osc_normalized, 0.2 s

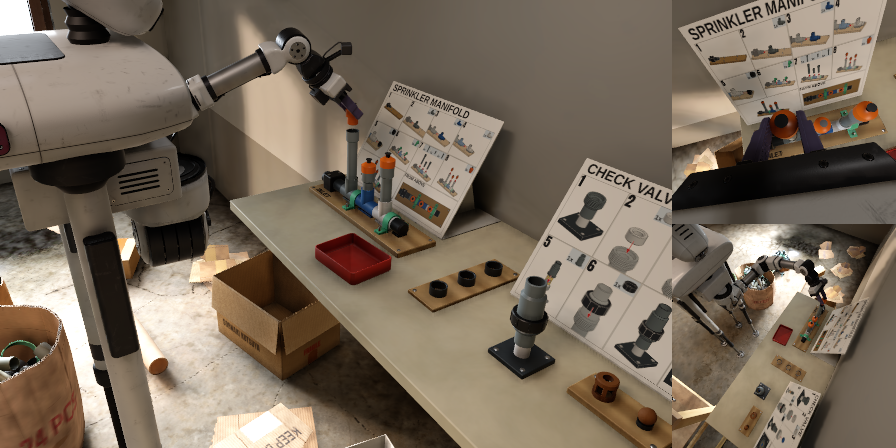R 781 296 256, 68 -5 -73, -7 -100 1, 34. Base. Camera 38 -832 664, 47 75 -47, 85 -52 1

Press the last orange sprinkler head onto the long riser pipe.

[0.011, 0.027, -0.028, 0.003, 0.001, 0.008, 1.00, 0.000, 0.000, 0.000]
